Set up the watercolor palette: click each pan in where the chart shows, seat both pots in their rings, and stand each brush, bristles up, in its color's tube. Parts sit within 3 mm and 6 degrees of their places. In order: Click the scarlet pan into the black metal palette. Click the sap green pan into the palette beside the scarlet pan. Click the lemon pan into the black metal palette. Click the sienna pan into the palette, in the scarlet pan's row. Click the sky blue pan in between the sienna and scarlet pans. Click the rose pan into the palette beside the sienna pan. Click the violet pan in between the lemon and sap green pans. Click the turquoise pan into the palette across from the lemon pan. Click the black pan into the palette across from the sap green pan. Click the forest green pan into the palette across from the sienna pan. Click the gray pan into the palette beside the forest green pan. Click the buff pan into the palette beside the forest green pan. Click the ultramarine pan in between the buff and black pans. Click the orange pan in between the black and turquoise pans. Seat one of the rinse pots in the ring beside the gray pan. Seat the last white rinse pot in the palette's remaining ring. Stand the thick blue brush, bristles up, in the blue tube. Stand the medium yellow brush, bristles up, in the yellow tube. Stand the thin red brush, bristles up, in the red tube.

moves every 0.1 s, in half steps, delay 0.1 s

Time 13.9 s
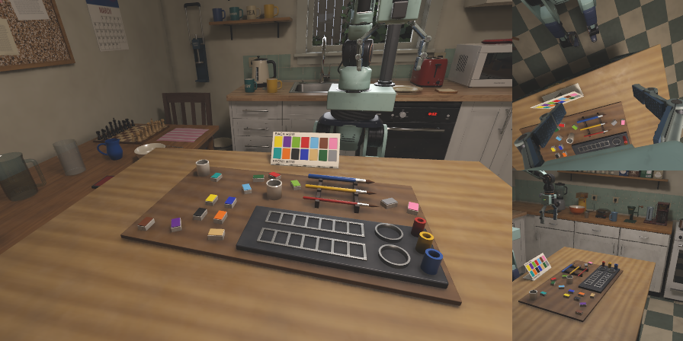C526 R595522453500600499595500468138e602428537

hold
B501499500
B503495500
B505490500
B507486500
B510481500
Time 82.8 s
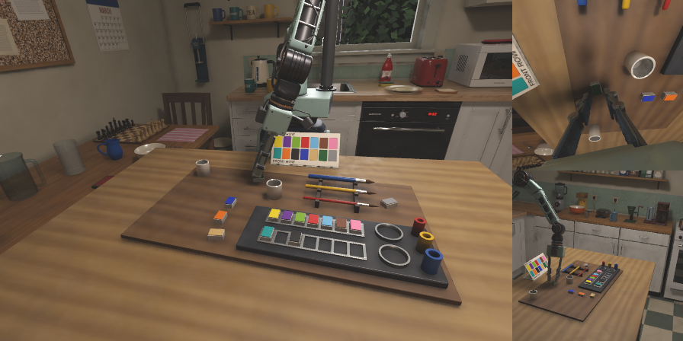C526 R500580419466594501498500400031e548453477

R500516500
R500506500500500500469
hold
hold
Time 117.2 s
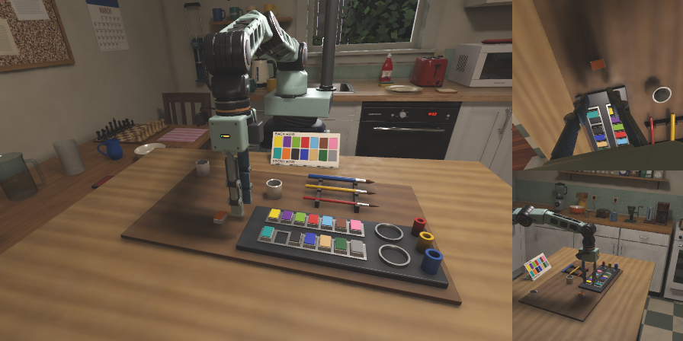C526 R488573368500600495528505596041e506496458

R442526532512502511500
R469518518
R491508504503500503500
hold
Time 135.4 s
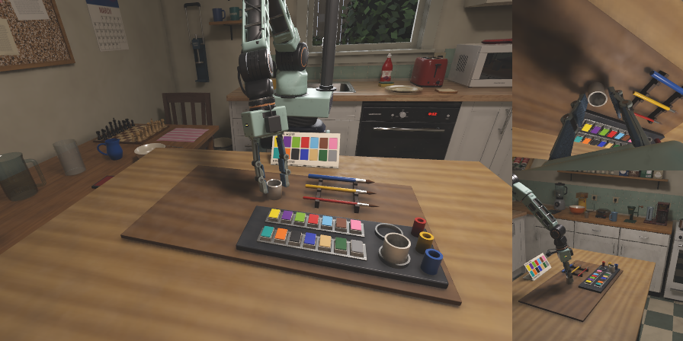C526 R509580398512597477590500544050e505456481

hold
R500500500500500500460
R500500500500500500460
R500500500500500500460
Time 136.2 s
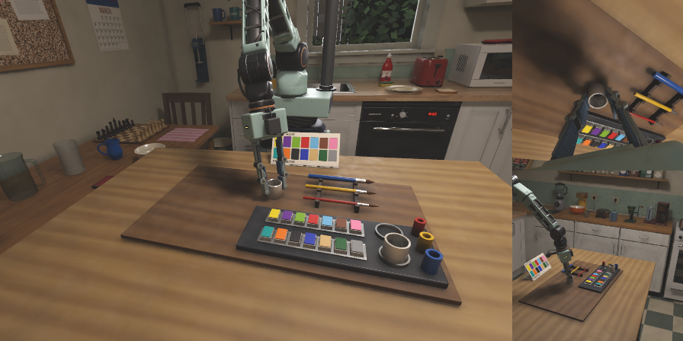C526 R509580398512597477590500544038e505457481

R510476492
R525456479
R550456458500498502500
R572472440
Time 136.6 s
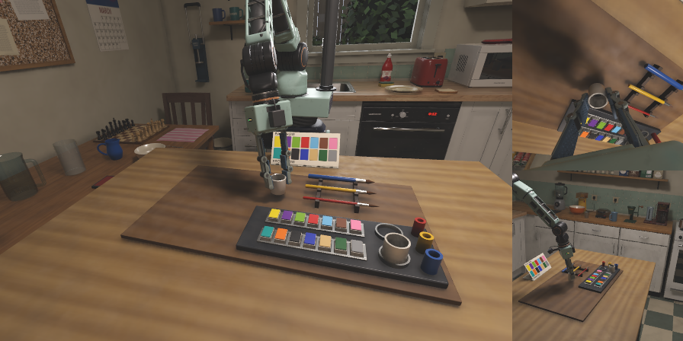C526 R513574395512597477590500544038e507455481

R585486431
R585492431
R583494430
R585494429498498500500
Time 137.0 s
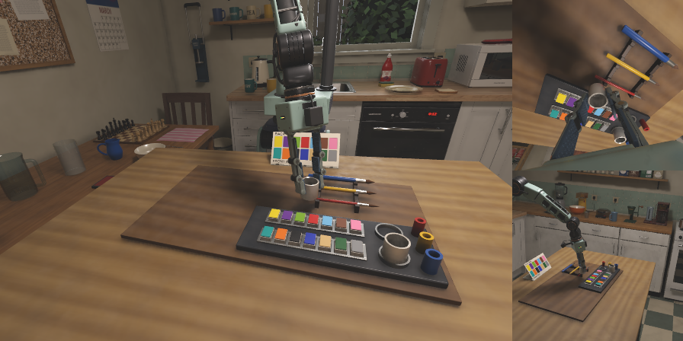C526 R531571380511597478589500545038e518459473

R585496429
R585496431
R585496431
R580498432498498500500
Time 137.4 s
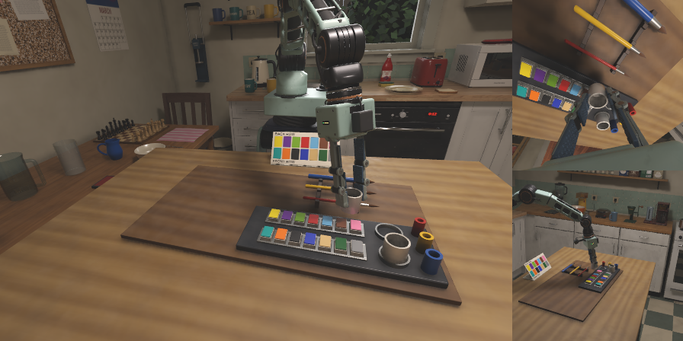C526 R550570365512597478589500546038e529471463

R568508443
R548516459
R523510478
hold
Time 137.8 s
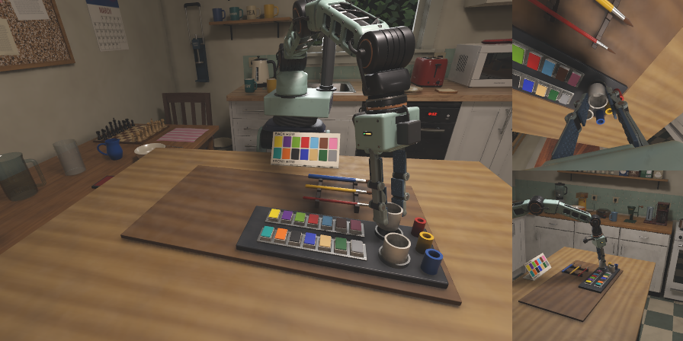C526 R563572354512597478588500547038e539487455

hold
R500498500
R502502498
R502508500
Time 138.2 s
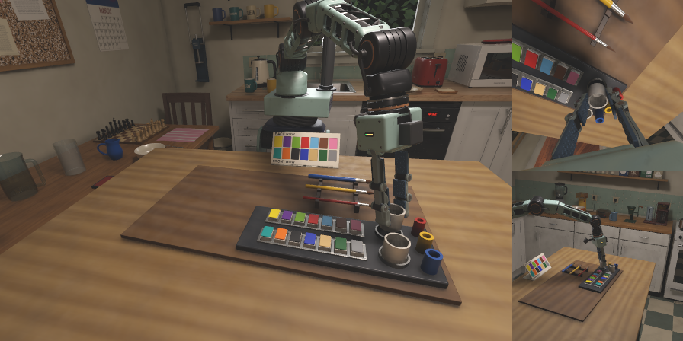C526 R563572354512597477588500547038e540487455

R500516500
R500516500
R500514500
R500510500
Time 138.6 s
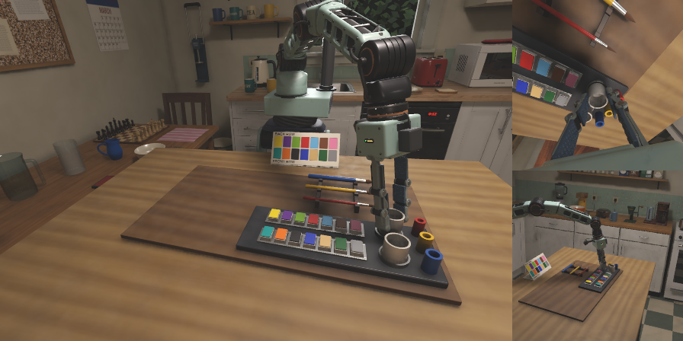C526 R563575354512597477588500547038e540489455

R500510500
R500510500
R500508500
hold
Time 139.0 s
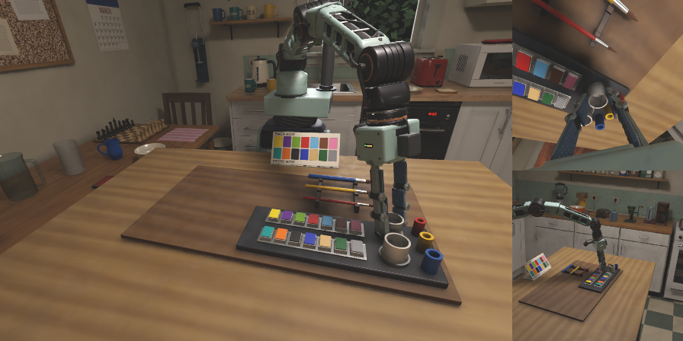C526 R563577354512597477588500547038e540490454

hold
R500506500500500500511
hold
hold
hold
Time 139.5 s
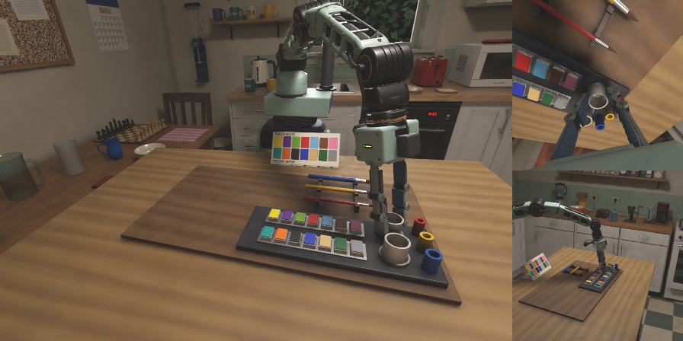C526 R563577354513597477588500547044e540490454

hold
hold
R500482502
R499450504502498502500
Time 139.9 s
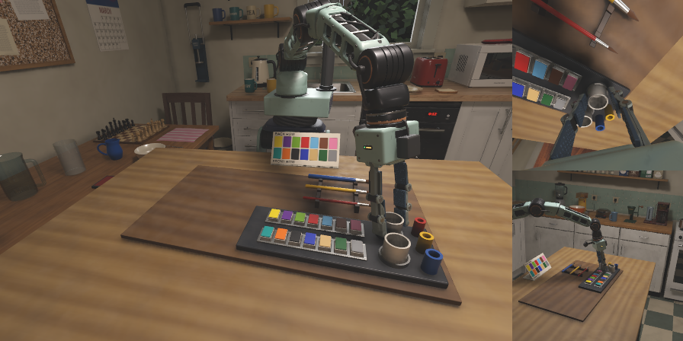C526 R563577354512597477588500547050e540490454

R496428520509492506496
R492424545522482513500
R489446571531472519493
R485480587535464526500
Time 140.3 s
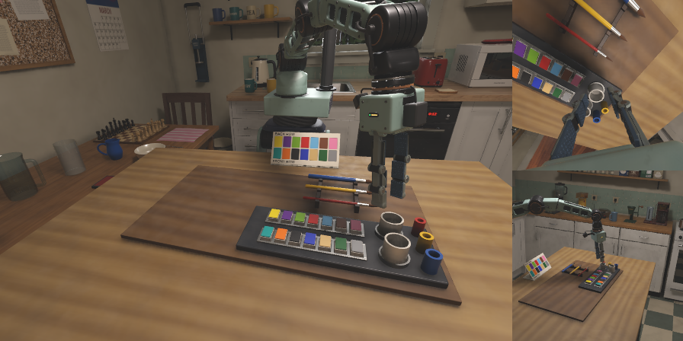C526 R562563361508599487584501555044e541486455

R483508597538460531495
R483522599537460535500
R483524599535462536495
R481524598530462539500
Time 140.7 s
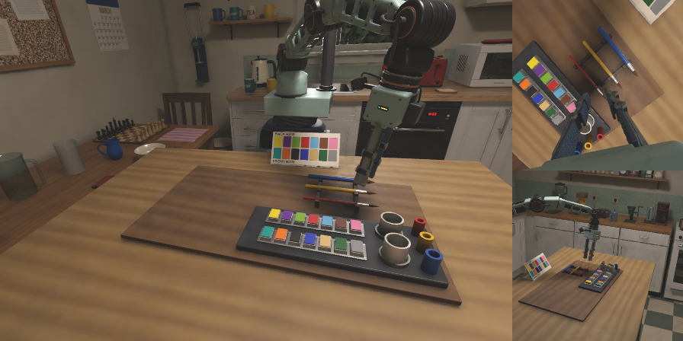C526 R558565381484598512564501577034e547485456

R481526596528460541496
R481526594526460542500e546472522
R483528586522464542500
R487532569515472534497
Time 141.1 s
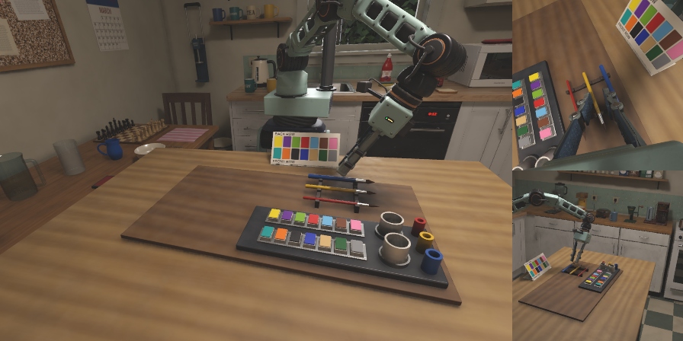C526 R554570401451585520540501592027e557478461

R491526543510482521500
R494514519504492509500
R497504503
hold
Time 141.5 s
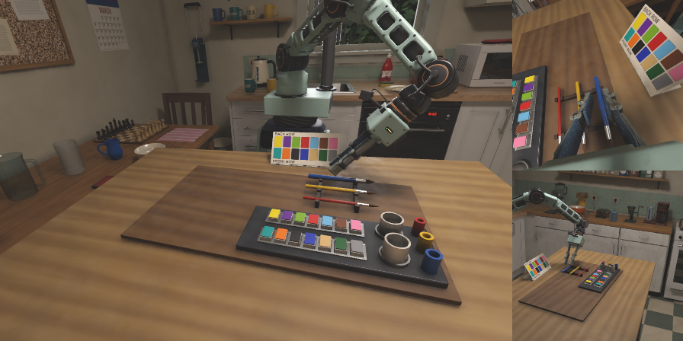C526 R552574409438577518529501596024e563476464

hold
hold
R502514502
R503528505
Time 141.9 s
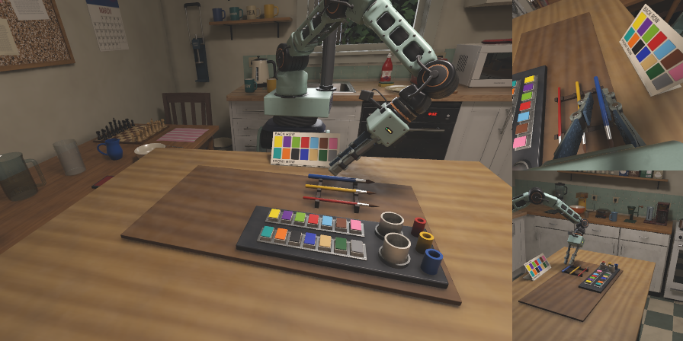C526 R553575408439577518529501596024e563477464

R502538502
R500538500
R500526500
R502510500500500500476
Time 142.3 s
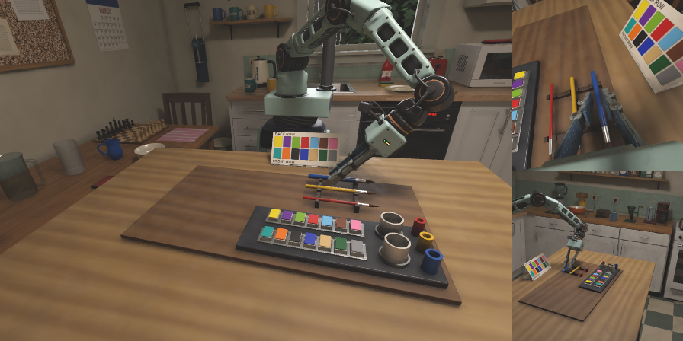C526 R553583409439577519529500596024e564481462

hold
hold
hold
hold
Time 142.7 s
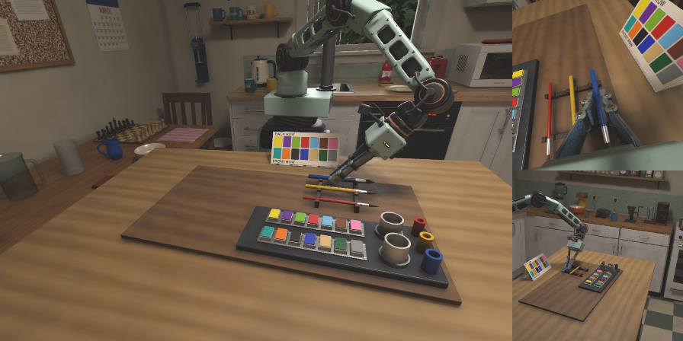C526 R553583409438577519529500596011e564481462

hold
R500494498500502498500
R503470486498504491500
R505446466494506482500
